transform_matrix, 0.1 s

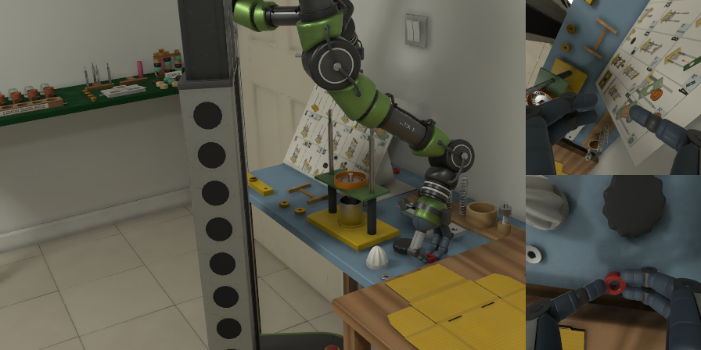R 348 -221 16, 0 0 -100, 72 70 0, 17, tips 0 -17 129, 12 17 131, -12 17 131. L 220 207 281, 0 0 -100, 50 86 -1, 36, tips 0 27 129, 12 -26 130, -12 -25 131. Base. Camera 59 -1466 732, -5 93 -37, 100 2 -7
right matrix: -0.697 0.717 -0.003 0.348 0.717 0.697 -0.001 -0.221 0.001 -0.002 -1.000 0.016; gripper: 0.017; thumb: 0.000 -0.017 0.129; index: 0.012 0.017 0.131; middle: -0.012 0.017 0.131
left matrix: -0.864 0.503 -0.004 0.220 0.503 0.864 -0.003 0.207 0.002 -0.005 -1.000 0.281; gripper: 0.036; thumb: 0.000 0.027 0.129; index: 0.012 -0.026 0.130; middle: -0.012 -0.025 0.131
base: 0.000 0.000 0.000

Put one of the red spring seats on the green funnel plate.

right matrix: -0.697 0.717 -0.002 0.347 0.717 0.697 0.000 -0.221 0.002 -0.002 -1.000 0.046; gripper: 0.002; thumb: 0.000 -0.013 0.128; index: 0.012 0.013 0.129; middle: -0.012 0.014 0.130
left matrix: -0.864 0.504 -0.005 0.220 0.504 0.864 -0.005 0.207 0.002 -0.007 -1.000 0.281; thumb: 0.000 0.028 0.129
